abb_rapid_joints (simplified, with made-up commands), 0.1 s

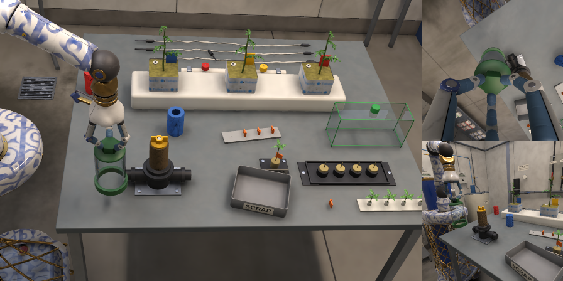R joints 31 8 11 108 -2 65 -44, 423 -141 261, 0 0 -100, 91 41 0, 33, tips 0 -24 146, 19 13 145, -24 11 146. Torso joints 589. Base. Camera 401 -1164 1326, 20 67 -72, 98 -19 9
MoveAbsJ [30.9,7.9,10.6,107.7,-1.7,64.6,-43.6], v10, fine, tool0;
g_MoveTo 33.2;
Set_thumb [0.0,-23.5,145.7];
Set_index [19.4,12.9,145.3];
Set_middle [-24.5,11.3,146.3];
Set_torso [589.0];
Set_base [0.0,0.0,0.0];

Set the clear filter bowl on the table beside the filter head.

MoveAbsJ [30.6,10.2,9.3,113.9,-2.1,56.0,-36.7], v300, fine, tool0;
g_MoveTo 18.2;
Set_thumb [0.0,5.2,129.9];
Set_index [-16.1,-4.4,120.5];
Set_middle [13.1,-10.8,118.2];
Set_base [-0.1,0.0,0.0];
